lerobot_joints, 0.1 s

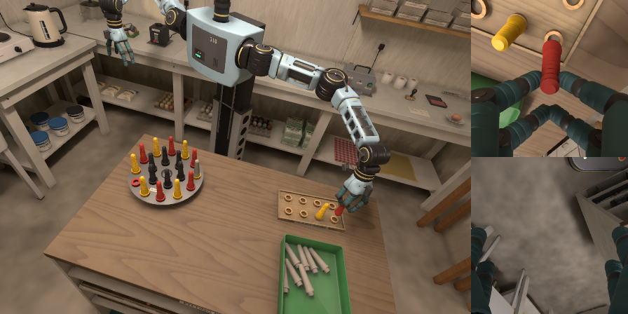R joints 28 120 -24 135 114 -77 -61, 310 -357 268, 0 0 -100, 0 100 0, 112, tips 19 -66 131, 19 66 131, -19 66 131, -19 -66 131. L joints 91 112 -104 63 -85 68 95, 183 778 134, 10 14 -99, -82 57 -1, 10, tips 18 13 129, 19 -12 130, -19 -5 128, -19 5 128. Torso joints 793. Base. Camera 892 738 829, -60 -39 -70, -64 76 13
{"right_j1.pos": 27.6, "right_j2.pos": 119.8, "right_j3.pos": -23.6, "right_j4.pos": 134.6, "right_j5.pos": 114.1, "right_j6.pos": -77.0, "right_j7.pos": -61.4, "right_grip.pos": 100, "right_thumb_x.pos": 18.6, "right_thumb_y.pos": -65.8, "right_thumb_z.pos": 131.2, "right_index_x.pos": 18.6, "right_index_y.pos": 65.7, "right_index_z.pos": 131.2, "right_middle_x.pos": -18.6, "right_middle_y.pos": 65.7, "right_middle_z.pos": 131.2, "right_ring_x.pos": -18.6, "right_ring_y.pos": -65.7, "right_ring_z.pos": 131.2, "left_j1.pos": 90.6, "left_j2.pos": 112.4, "left_j3.pos": -104.1, "left_j4.pos": 62.8, "left_j5.pos": -84.5, "left_j6.pos": 68.0, "left_j7.pos": 95.3, "left_grip.pos": 9, "left_thumb_x.pos": 18.5, "left_thumb_y.pos": 13.4, "left_thumb_z.pos": 128.8, "left_index_x.pos": 18.6, "left_index_y.pos": -12.4, "left_index_z.pos": 129.7, "left_middle_x.pos": -18.6, "left_middle_y.pos": -4.6, "left_middle_z.pos": 128.1, "left_ring_x.pos": -18.6, "left_ring_y.pos": 4.9, "left_ring_z.pos": 128.0, "t1.pos": 793.0, "forward.pos": 0.0, "left.pos": 0.0, "turn_left.pos": 0.0}

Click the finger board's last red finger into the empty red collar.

{"right_j1.pos": 27.6, "right_j2.pos": 119.8, "right_j3.pos": -23.6, "right_j4.pos": 134.5, "right_j5.pos": 114.1, "right_j6.pos": -77.0, "right_j7.pos": -61.4, "right_grip.pos": 100, "right_thumb_x.pos": 18.6, "right_thumb_y.pos": -65.8, "right_thumb_z.pos": 131.2, "right_index_x.pos": 18.6, "right_index_y.pos": 65.7, "right_index_z.pos": 131.2, "right_middle_x.pos": -18.6, "right_middle_y.pos": 65.7, "right_middle_z.pos": 131.2, "right_ring_x.pos": -18.6, "right_ring_y.pos": -65.7, "right_ring_z.pos": 131.2, "left_j1.pos": 88.1, "left_j2.pos": 116.5, "left_j3.pos": -91.3, "left_j4.pos": 74.5, "left_j5.pos": -90.2, "left_j6.pos": 77.6, "left_j7.pos": 102.6, "left_grip.pos": 0, "left_thumb_x.pos": 18.5, "left_thumb_y.pos": -9.4, "left_thumb_z.pos": 116.3, "left_index_x.pos": 18.6, "left_index_y.pos": 23.5, "left_index_z.pos": 105.7, "left_middle_x.pos": -18.6, "left_middle_y.pos": 25.7, "left_middle_z.pos": 104.1, "left_ring_x.pos": -18.6, "left_ring_y.pos": -25.9, "left_ring_z.pos": 105.1, "t1.pos": 793.0, "forward.pos": 0.0, "left.pos": -0.2, "turn_left.pos": 0.0}
